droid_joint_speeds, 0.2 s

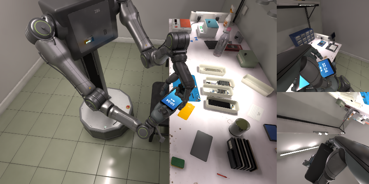R joints 40 0 51 141 -74 81, 753 -34 1106, 15 12 98, 9 99 -13, 114, tips 17 -25 140, 25 137 141, 5 137 142, -14 137 138, -33 128 119. L joints 59 -6 89 17 -100 37, 746 -66 1124, -7 -49 -87, -100 9 3, 56, tips 18 -5 148, 18 -106 149, 8 -52 88, -12 -48 78, -26 -47 71. Torso joints 753. Camera 912 -456 1658, -44 47 -77, 74 67 -1

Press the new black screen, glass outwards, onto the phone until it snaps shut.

[0.00, 0.00, 0.00, 0.00, 0.00, 0.00, 0.00, 0.000, 0.000, 0.000, 0.000, 0.000, 0.000, 0.000, 0.000, 0.000, 0.000, 0.000, 0.000, 0.000, 0.000, 0.000, 0.03, -0.11, -0.01, -0.10, -0.01, 0.02, 0.51, 0.000, 0.000, 0.000, 0.000, 0.000, 0.000, 0.000, 0.000, 0.000, 0.000, 0.000, 0.000, 0.000, 0.000, 0.000, 0.000]
